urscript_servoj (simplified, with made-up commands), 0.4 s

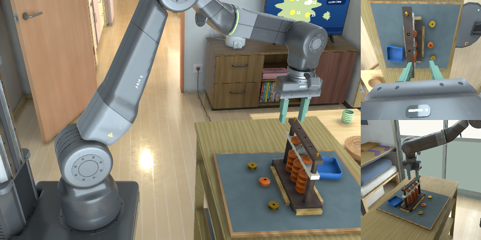R joints -24 39 66 0 75 -74, 602 175 1037, 0 0 -100, -99 -14 0, 45. Torso joints 458. Base. Camera 285 -685 1534, 1 86 -51, 100 -1 0
servoj([-0.4238, 0.6770, 1.1601, 0.0053, 1.3035, -1.2909])
rq_move(152)
set_torso([0.458])
set_base([0.000, 0.000, 0.0000])

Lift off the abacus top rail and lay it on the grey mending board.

servoj([-0.3561, 0.7448, 1.0694, 0.0049, 1.3271, -1.2624])
set_base([0.000, 0.000, -0.0001])
